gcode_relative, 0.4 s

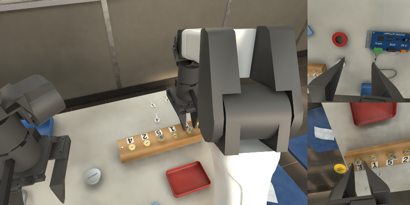R 418 -369 56, 2 1 -100, -8 100 0, 30. L 268 -5 107, 0 -1 -100, 5 100 -1, 75. Camera 84 -195 492, 72 -15 -68, -22 -97 -2

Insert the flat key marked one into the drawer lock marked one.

T1 G91 G1 X1.6 Y1.1 Z9.4 A0.0 B0.0 C-0.2 S29.8
